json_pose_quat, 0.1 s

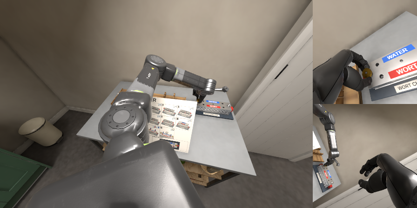R 480 -29 507, 38 55 -74, -9 82 56, 14, tips 15 32 124, 24 61 126, 6 62 125, -10 40 66, -21 39 60. L 529 475 93, 3 0 -100, -50 -87 -2, 22, tips 16 -27 124, 24 -64 126, 7 -64 125, -10 -43 56, -22 -42 51. Base. Head 67 44. Camera 45 76 624, 25 66 -71, 92 -39 -4
{"right": {"position": [0.480, -0.029, 0.507], "rotation": [0.201, 0.015, 0.934, 0.296], "gripper": 0.014, "thumb": [0.015, 0.032, 0.124], "index": [0.024, 0.061, 0.126], "middle": [0.006, 0.062, 0.125], "ring": [-0.010, 0.040, 0.066], "little": [-0.021, 0.039, 0.060]}, "left": {"position": [0.529, 0.475, 0.093], "rotation": [0.005, -0.966, 0.257, -0.013], "gripper": 0.022, "thumb": [0.016, -0.027, 0.124], "index": [0.024, -0.064, 0.126], "middle": [0.007, -0.064, 0.125], "ring": [-0.010, -0.043, 0.056], "little": [-0.022, -0.042, 0.051]}, "base": [0.000, 0.000, 0.000], "head": [1.172, 0.774]}

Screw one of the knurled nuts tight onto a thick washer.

{"right": {"position": [0.480, -0.030, 0.507], "ring": [-0.010, 0.041, 0.066]}, "left": {"position": [0.529, 0.475, 0.091], "rotation": [0.005, -0.966, 0.257, -0.012], "gripper": 0.007, "thumb": [0.018, -0.045, 0.119], "index": [0.023, -0.054, 0.123], "middle": [0.006, -0.055, 0.122], "ring": [-0.011, -0.043, 0.056]}}
